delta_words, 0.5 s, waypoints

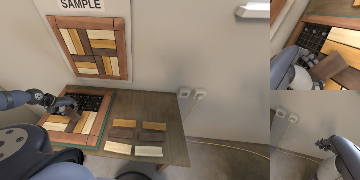R 464 268 76, 0 100 0, 41 0 91, 96, tips 15 -12 123, 21 106 124, 4 106 125, -13 107 122, -28 104 102. L -395 587 361, -9 99 -12, -62 -15 -77, 41, tips 16 -18 124, 23 -74 125, 5 -74 125, -10 -43 56, -22 -42 51. Base. Head 24 47. Camera 654, 0 73 68, 100 0 0

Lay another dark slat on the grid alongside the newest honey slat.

R right 0 L left 45 away 16 tipnear 1 ccw 21 tipleft 1 close 14t501471492i499514497m500513496r500500500l500500500 B500500500
